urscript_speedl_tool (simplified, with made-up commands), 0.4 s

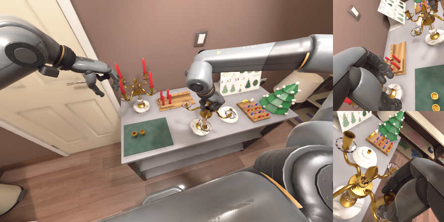R 194 398 350, -3 100 2, 97 2 24, 20, tips 17 27 123, 25 64 125, 6 64 125, -14 43 57. L -223 274 336, 0 100 2, -71 2 -70, 39, tips 17 -19 124, 26 -75 125, 6 -75 125, -13 -40 67. Base. Head -16 50. Camera 684, 0 77 64, 100 0 0

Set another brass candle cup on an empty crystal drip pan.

right: speedl(in_tool([-0.041, 0.225, -0.008, 0.00, 0.01, 0.36]), a=5)
right: rq_move(242)
right: set_thumb([0.000, 0.000, 0.000])
right: set_index([0.000, 0.000, 0.000])
right: set_middle([0.000, 0.000, 0.000])
right: set_ring([0.000, 0.000, 0.000])
left: speedl(in_tool([0.000, 0.000, 0.000, 0.00, 0.00, 0.00]), a=5)
left: rq_move(150)
left: set_thumb([0.000, 0.000, 0.000])
left: set_index([0.000, 0.000, 0.000])
left: set_middle([0.000, 0.000, 0.000])
left: set_ring([0.000, 0.000, 0.000])
set_base([0.000, 0.000, 0.000])
set_head([0.00, 0.00])
